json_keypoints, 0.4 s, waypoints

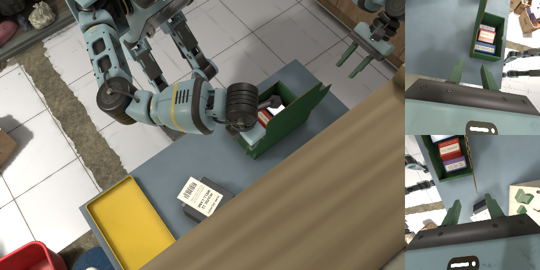R 621 -208 1020, 1 10 -99, 100 -10 0, 56. L 675 164 1003, -9 -63 -77, -99 12 2, 39. Base. Camera 862 -524 1914, -33 25 -91, 69 72 -6
{"right": {"points": [619.7, -220.2, 1139.0, 583.4, -204.1, 1019.7, 658.6, -211.4, 1019.7]}, "left": {"points": [685.9, 239.6, 1094.7, 645.3, 167.1, 1003.1, 704.3, 159.9, 1002.0]}, "base": [0.0, 0.0, 0.000]}

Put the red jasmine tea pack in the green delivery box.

{"right": {"points": [566.8, -134.6, 1104.7, 510.7, -133.4, 984.7, 622.1, -145.8, 984.9]}, "left": {"points": [685.7, 239.8, 1094.7, 645.2, 167.3, 1003.2, 704.1, 160.0, 1002.1]}}
